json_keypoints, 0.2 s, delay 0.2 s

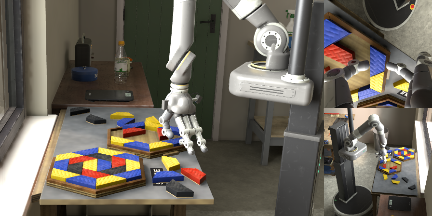R 295 279 879, 0 0 -100, -86 52 0, 42, tips 0 -34 158, 30 113 167, 0 31 160, -30 119 162. Base. Camera -270 1809 1465, 36 -89 -28, -92 -39 5
{"arm": {"points": [295.3, 278.6, 998.5, 321.7, 263.1, 878.5, 268.9, 294.9, 878.6], "thumb": [0.0, -33.8, 157.6], "index": [30.3, 113.0, 166.8], "middle": [0.0, 31.2, 160.4], "ring": [-30.3, 118.8, 162.0]}, "base": [0.0, 0.0, 0.000]}

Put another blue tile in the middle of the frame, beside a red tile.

{"arm": {"points": [293.1, 283.4, 1010.6, 320.0, 267.2, 890.6, 266.3, 300.3, 890.7], "thumb": [0.0, -33.8, 157.7], "index": [30.3, 123.9, 157.7], "middle": [0.0, 32.2, 160.3], "ring": [-30.3, 124.3, 157.4]}}
